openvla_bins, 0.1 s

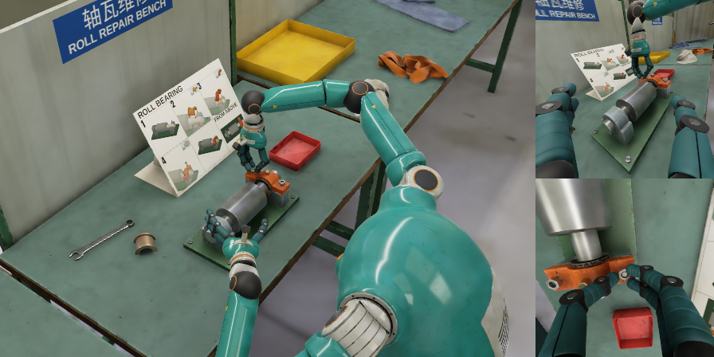R -45 -38 1818, -2 76 65, -78 -42 47, 9, tips 0 -16 145, 12 10 146, -12 10 147. L -79 109 1517, -13 -59 80, 96 12 24, 126, tips 0 75 145, 12 -74 147, -12 -74 147. Base. Camera 1258, 2 -76 -65

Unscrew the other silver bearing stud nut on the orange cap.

127 128 128 127 162 156 39 128 127 128 128 130 128 128 131 128 128 128 128 128 128 128 255 128 128 128 128 128 128 128 128 128 128 128 128
